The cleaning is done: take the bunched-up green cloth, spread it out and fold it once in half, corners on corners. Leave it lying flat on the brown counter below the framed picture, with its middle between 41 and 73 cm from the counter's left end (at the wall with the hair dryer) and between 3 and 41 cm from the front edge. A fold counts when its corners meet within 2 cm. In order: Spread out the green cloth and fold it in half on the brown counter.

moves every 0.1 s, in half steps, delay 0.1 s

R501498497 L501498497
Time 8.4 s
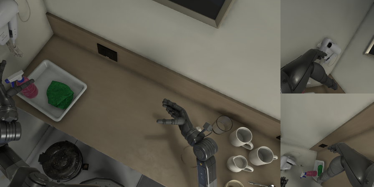C567 R539743336405504531530538588096t515488623i521606624m504606625r487607622l472604602e588787242 L398718363541512590582540458096t515512623i521394624m504394625r487393622l472396602e357789307

hold
Li501500500r500511501l500502501
Li502500500m501500500r500542494l502524507
L501496496m502500500r502564467l506554496
Lr503552448l507562468
Li501500500r502525456l504538454
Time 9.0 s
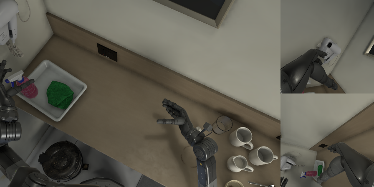C567 R539743336405504531530538588096t515488623i521606624m504606625r487607622l472604602e588787243 L398718363541512590582539458096t515512623i523395624m505394625r488436614l474422609e357789307

Ll502512462
Lr500500495l500500484
Li500502501r500499495l501500494
L501502497501502504500t500494501i500509501m500506500
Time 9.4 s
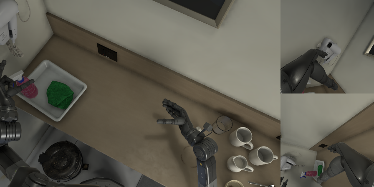C567 R539743336405504531530538588096t515488623i521606624m504606625r487607622l472604602e588787242 L398718363541512590582540458096t515512623i524395624m506394625r490461570l479461562e357789307

L502510499499508509500t500489501i500514501m500512500
L503524501497514516500t500489501i500512500m500512500
L503538503496522525500t500487500i500510499m500512500
L505550502496528531500t500487500i500504500m500512500
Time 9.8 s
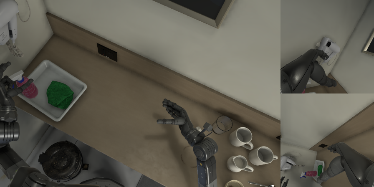C567 R539743336405504531530538588096t515488623i521606624m504606625r487607622l472604602e588787242 L399720363544515588577543454081t515502624i524408626m506404625r490460567l479461559e358793306

L505554502498532535500t500494500i500505500m500505500
L507554502497532537500t500495500i500504500m500505500
L508554504497532537500t500496500m500501500
L508554504497532537500t500486499i500506500m500506499r500500497l500499498
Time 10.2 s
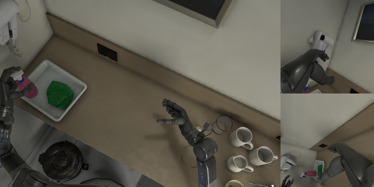C567 R539743336405504531530538588096t515488623i521606624m504606625r487607622l472604602e588787242 L400732364556529578555557439063t515492624i523415625m506414625r490460567l479461559e363807299

L508556504497534537500t500497500i500502500m500502500r500500499l500499500
L508556504497534537500t500502500i500499500l500500501
L508554505497532537500i500498500r500500501
L508554505497532537500
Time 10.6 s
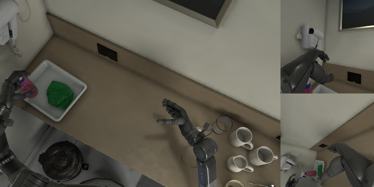C567 R539743336405504531530538588096t515488623i521606624m504606625r487607622l472604602e588787242 L402743364562546563524566429053t515486624i523418625m506417625r490460565l479461559e363811292

L510556505497532537500
L512556504497532537500t500501500
L512556504497532539500
L512554504497532539500
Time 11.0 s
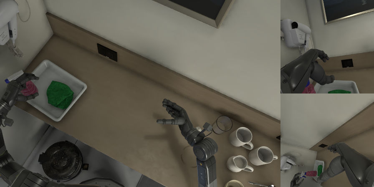C567 R539743336405504531530538588096t515488623i521606624m504606625r487607622l472604602e588787242 L404755365561562549492566425057t515489624i523417625m506417625r490460566l479461560e360810289

L512556504495532538500
L512556504495532538500
L512556504497532537500
L512554504497534537500
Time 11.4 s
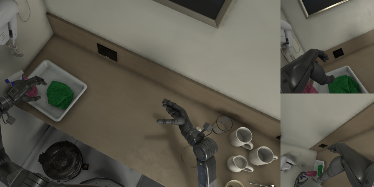C567 R539743336405504531530538588096t515488623i521606624m504606625r487607622l472604602e588787242 L405767366552578534460557429058t515490624i523417625m506417625r490460566l479461560e357806289

L514556503497532537500
L517558505497532537500
L521560505497528533500
L529564511497522527500
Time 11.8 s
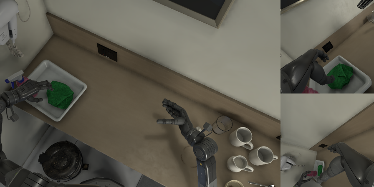C567 R539743336405504531530538588096t515488623i521606624m504606625r487607622l472604602e588787242 L407780367537590522432542439058t515490624i523417625m506417625r490460566l479461560e353800291

L539568513498514518500
L542562515499508509500
L534548511
L524528506e501502497
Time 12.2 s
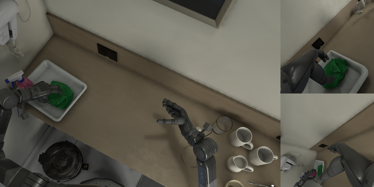C567 R539743336405504531530538587096t515488623i521606624m504606625r487607622l472604602e588787242 L414793369526595516421531447058t515490624i523417625m506417625r490460566l479461560e353797293

hold
hold
hold
hold
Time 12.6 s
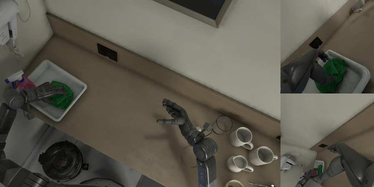C567 R539743336405504531530538588096t515488623i521606624m504606625r487607622l472604602e588786242 L416797370526595516420531448058t515490624i523417625m506417625r490460566l479461560e353797293

hold
hold
L501494496
hold
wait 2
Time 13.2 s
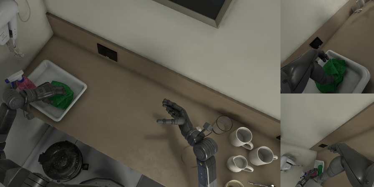C567 R539743336405504531530538588096t515488623i521606624m504606625r487607622l472604602e588786242 L416797370526595516421531448058t515490624i523417625m506417625r490460566l479461560e353797293

L504516499t500497500i500503500m501503500
L507534502t500495500i500505500m501505500
L506540500t500495500i500505500m500505500
L502528499t500495500i500505500m500505500
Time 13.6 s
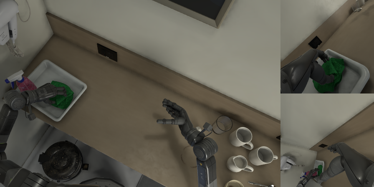C567 R539743336405504531530538588096t515488623i521606624m504606625r487607622l472604602e588786242 L417801371526595516421531448051t515487624i523420625m507420625r490460566l479461560e353799292

L499512498t500496500i500505500m500505500
L501504497t500496500i500505500m500505500
Lt500496500i500505500m500505500
L501498497t500496500i500505500m500505500
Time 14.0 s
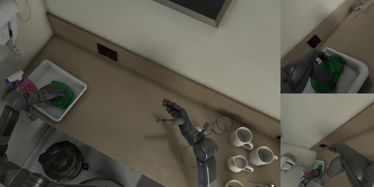C567 R539743336405504531530538588096t515488623i521606624m504606625r487607622l472604602e588786242 L417804371526595517421531448041t515482624i523426625m506426625r490460566l479461560e354801291

Lt500496500i500505500m500505500
Lt500496500i500505500m500505500
Lt500496500i500505500m500505500
Lt500496500i500505500m500505500
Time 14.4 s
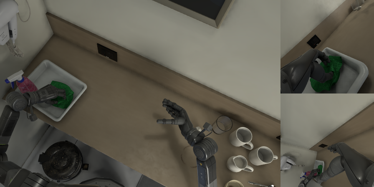C567 R539743336405504531530538588096t515488623i521606624m504606625r487607622l472604602e588786242 L417804371526595516421531448030t515477624i523432625m506432625r490460566l479461560e354801291

Lt500496500i500505500m500505500
Lt500495500i500505500m500505500
Lt500495500i500505500m500505500
Lt500495500i500505500m500505500
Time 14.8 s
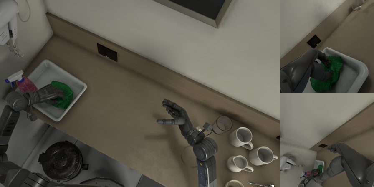C567 R539743336405504531530538588096t515488623i521606624m504606625r487607622l472604602e588786242 L417804371526595516421531448019t515472624i524438625m506439626r490460566l479461560e354801291

Lt500495500i500505500m500506500
Lt499495500i500505500m500506500
Lt499495500i500505500m500506500
Lt500495500i500506500m500506500
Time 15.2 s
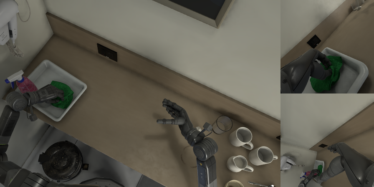C567 R539743336405504531530538588096t515488623i521606624m504606625r487607622l472604602e588786242 L417804371526595516421531448007t515467625i524444626m506445626r490460566l479461560e354801291

Lt500495500i500506500m500506500
Lt500494500i500506499m500506499
Lt500494499i500505498
Lt500492500
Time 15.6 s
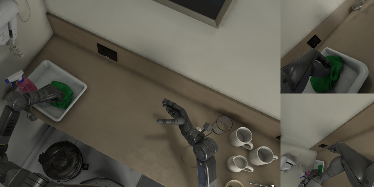C567 R539743336405504531530538588096t515488623i521606624m504606625r487607622l472604602e588786242 L417804371526595516421531448000t515464625i524450626m507450626r490460566l479461560e354801291

Lt501491498i499504499m499505498
Lt502482494i497507498m499508496r500499498l500500498
Lt504475489i496511495m498510494r500500497l501500497
Lt504474489m498510494
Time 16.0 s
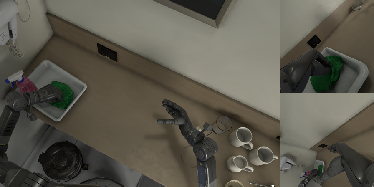C567 R539743336405504531530538588096t515488623i521606624m504606625r487607622l472604602e588786242 L417804371526595516421531448000t514461625i524451625m507454625r490460565l478461559e354801291

Lr500500497l501499497
Lr500500497
Ll500500498
Lr500500497l500500498
L501488497l500500498
L503474497r500499497l500499498
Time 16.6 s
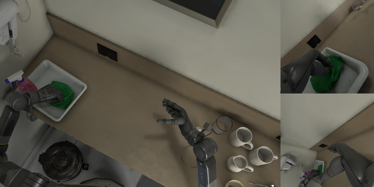C567 R539743336405504531530538588096t515488623i521606624m504606625r487607622l472604602e588786242 L417804371526595516421531448000t515460625i527452625m507454625r490460560l479460554e354801291

L505456496l500499498
L507446495r500499498
L508448497r500499499l500499499
L508458497r500499499l500499499
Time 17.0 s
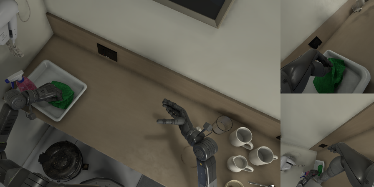C567 R539743336405504531530538588096t515488623i521606624m504606625r487607622l472604602e588786242 L418798370526595517421531448000t515460625i527452625m507454625r490459557l478459552e353797293

L505474496r500499499
L501486497r499499499
Lr499499499
Lr500499499
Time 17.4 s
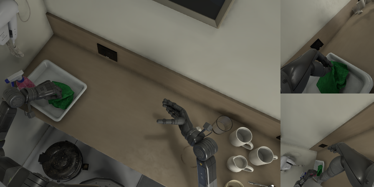C567 R539743336405504531530538588096t515488623i521606624m504606625r487607622l472604602e588786242 L419792370526595516421531448000t515460625i527452625m507454625r490458556l478458551e352794295

hold
Lr500499500
L501502497
L497514497
L495528498
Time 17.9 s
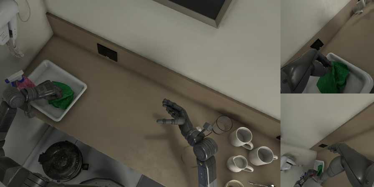C567 R539743336405504531530538588096t515488623i521606624m504606625r487607622l472604602e588786242 L419793370526595516421531448000t515460625i527452625m507454625r490457556l478458551e352794295

L490538497
L492540496
L492534496
L495522498
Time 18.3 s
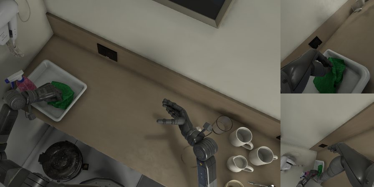C567 R539743336405504531530538588096t515488623i521606624m504606625r487607622l472604602e588786242 L417800370526595516421531448000t515460625i527452625m507454625r490457556l478458551e353799292

L497508499
hold
L501498497
hold
Lt502476490
Lt502483493i495505498m498503497r500500501l500500501
Lt500505499i498489502m501487501r500503503
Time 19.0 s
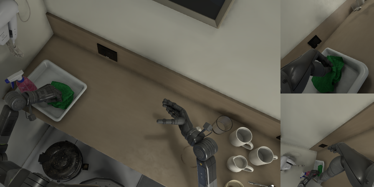C567 R539743336405504531530538588096t515488623i521606624m504606625r487607622l472604602e588786242 L416803370526595517421531448000t515460625i527452625m507454625r490457556l478458551e354801291

Lt500525501i499471502m501468502r500503505l501503505
Lt502526501i499468500m501470502r500502508l501502505
Lt500526500i499479499m499481500
Lt500513499i499488498m498489498r500500504l500500502
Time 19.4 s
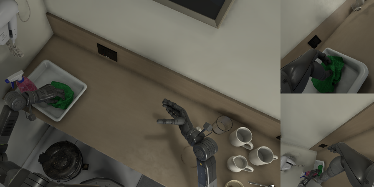C567 R539743336405504531530538588096t515488623i521606624m504606625r487607622l472604602e588786242 L417803370526595516421531448034t515477626i525428627m508428627r490460561l478461555e354801291

Lr500500502l500500502
hold
Li500499500m500498500l500500502
hold
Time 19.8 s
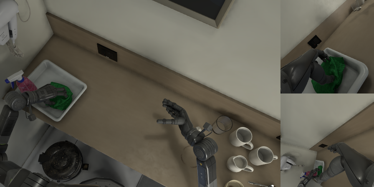C567 R539743336405504531530538588096t515488623i521606624m504606625r487607622l472604602e588786242 L417803370526595516421531448058t515490625i524416625m506417625r490460566l478461558e354801291

Ll501500501
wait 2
L501494497
L499492496
L499488496
L499488496
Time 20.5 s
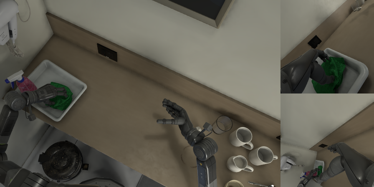C567 R539743336405504531530538588096t515488623i521606624m504606625r487607622l472604602e588786242 L416802370526595517421531448059t515490625i524416625m506417625r490460566l479461559e354800291

L499486496
L499486496
L499484496
L499486496
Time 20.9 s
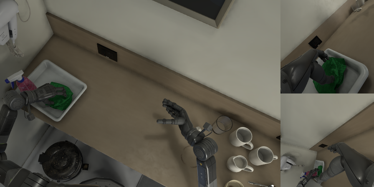C567 R539743336405504531530538588096t515488623i521606624m504606625r487607622l472604602e588786242 L416800370526595516421531448059t515490625i524416625m506417625r490460566l479461559e353800291

L499486496
hold
hold
L501496497
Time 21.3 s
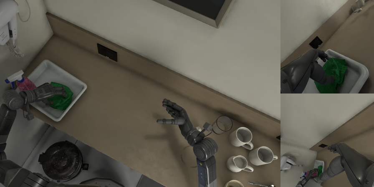C567 R539743336405504531530538588096t515488623i521606624m504606625r487607622l472604602e588786242 L416798370526595517421531448059t515490625i524416625m506417625r490460566l479461559e353799292

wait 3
L504516494t500496500i500504500m500504500
L510532492t500495500i500505500m500505500
L509538490i500505500m500505500
L506526494t500496500i500505500m500505500
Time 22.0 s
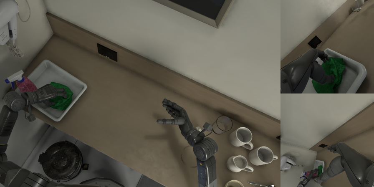C567 R539743336405504531530538588096t515488623i521606624m504606625r487607622l472604602e588786242 L417802369526595516421531448051t515486625i524420625m506420625r490460566l479461559e354800291

L503512497t500496500i500505500m500505500
L501504497t500496500i500505500m500505500
Lt500496500i500505500m500505500
L501500497t500496500i500505500m500505500
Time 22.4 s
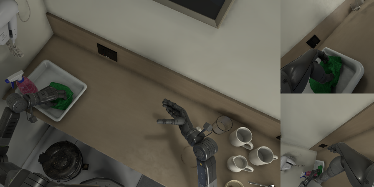C567 R539743336405504531530538588096t515488623i521606624m504606625r487607622l472604602e588786242 L417805369526595516421531448041t515482625i524426625m506426625r490460566l479461559e354802289

L501500497t500496500i500505500m500505500
Lt500495500i500506500m500505500
L501500497t500495500i500506500m500505500
L502500499t500495500i500506500m500505500
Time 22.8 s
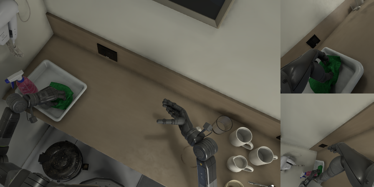C567 R539743336405504531530538588096t515488623i521606624m504606625r487607622l472604602e588786242 L417805369526595516421531448030t515477625i524432626m506433625r490460566l479461559e354803289

Lt500495500i500506500m500505500
L499500498t500495500i500506500m500505500
Lt500495500i499506500m500505500
Lt500495500i499506500m500505500
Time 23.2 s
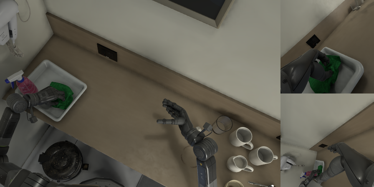C567 R539743336405504531530538588096t515488623i521606624m504606625r487607622l472604602e588786242 L417806369526595516421531448018t515472625i524439626m506439625r490460566l479461559e355803289

Lt500494500i500506500m500505500
Lt500494500i500507500m500505500
Lt500494500i500507500m500505500
Lt500494500i500508499m500505500
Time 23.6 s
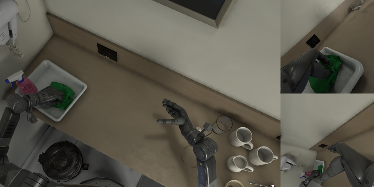C567 R539743336405504531530538588096t515488623i521606624m504606625r487607622l472604602e588786242 L417806369526595516421531448006t515466625i524446627m506445626r490460566l479461559e355803289

Lt500493499i499507498m500505500
Lt500491499m500506499
Lt500494498i499503499m500505499
Lt501486496i498507498m500506497r500500499
Lt502477492i496511496m499509495r500500497l500500497
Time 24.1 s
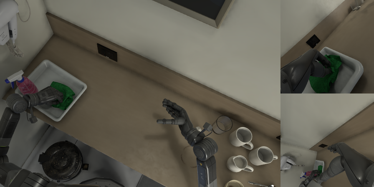C567 R539743336405504531530538588096t515488623i521606624m504606625r487607622l472604602e588786242 L417806369526595516421531448002t515465626i525449626m506448627r490460566l479461559e355803289

Lt502471489i495513495m499512493
Lr500500497
Lr500500497l501499498
Li497514494l501499498
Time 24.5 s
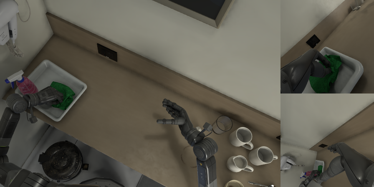C567 R539743336405504531530538588096t515488623i521606624m504606625r487607622l472604602e588786242 L417806369526595516421531448000t515464626i523449626m509449626r490460562l479460556e355803289

Lr500500497l501499498
Rr500497501 Lr500500497l500500498
Ri501500500m501500500r500476499l501488505 Ll500500498
Ri502500500m502500500r501442481l505457504 Lt502471489r500499497l500500498
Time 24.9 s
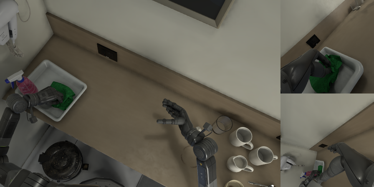C567 R539743336405504531530538588096t515488623i521606624m504606625r487605622l472604602e588786242 L417806369526595516421531448000t516464626i526450626m509449626r490460559l479459554e355803289

Rr502440455l507437481 Ll500499498
Rr502461450l505449456
Ri501500500l503477458 Lm496513493r500499499
Rr501499488l501498477 Lr499498499
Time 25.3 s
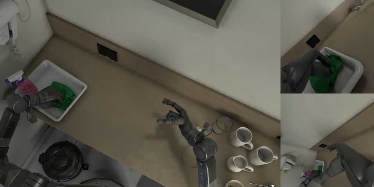C567 R539743336405504531530538588096t515488623i523606624m506606625r489540576l478537576e588786242 L417806369526595516421531448000t516464626i526450626m509448626r490459557l478459551e355803289

Rl500502493
Rr501500498l500501496
Rr500501496l500500496 Le510514505
Le522528509
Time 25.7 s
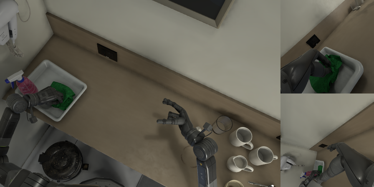C567 R539743336405504531530538588096t515488623i524605624m506606625r490540569l478539561e588786242 L417806369526595516421531448000t516464626i526450626m508448626r490458556l478458551e355803289

Rt500502501i500495501m500498500 L502496499e529534511
Rt500507501i500489501m500492500 L506482498e522518513
Rt500511501i500486501m500488500 L509466497502502499500
Rt500512501i500488500m500488500 L515436495
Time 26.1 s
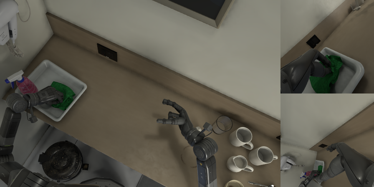C567 R539743336405504531530538588092t515492624i524597626m506601625r490540566l478539559e588787243 L418804369526595517421531448000t516464626i526450626m508448626r490458556l478458551e359808291

Rt500512500i500489500m500488500 L519410495503504497500
Rt500512500i500490500m500488500 L524390496502504495500
Rt500511500i500496500m501490500 L528384494502504493500
Rt500505500i500497500m501495500 L535384491502504493500
